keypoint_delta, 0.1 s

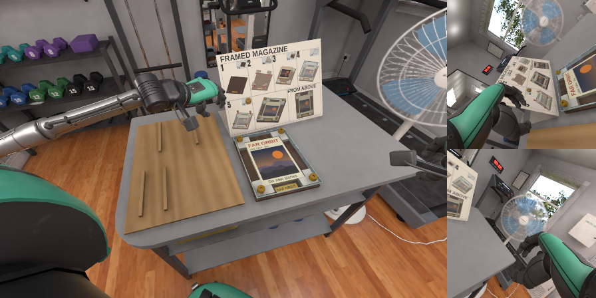R 420 326 243, 30 87 39, 57 -49 65, 34, tips 15 22 125, 24 71 125, 7 72 125, -9 40 66, -22 40 59. L -48 325 483, 12 88 47, -76 38 -52, 34, tips 15 -22 124, 24 -71 125, 6 -72 126, -10 -40 66, -21 -39 60. Base. Head 25 40. Camera 1301, -4 73 69, 100 5 0

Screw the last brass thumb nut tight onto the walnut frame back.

R521494484508497508506486515t500500500i500500500m500500500r500500500l500500500 L489495493505498505499485519t500500500m500500500r500500500l500500500 B500500500
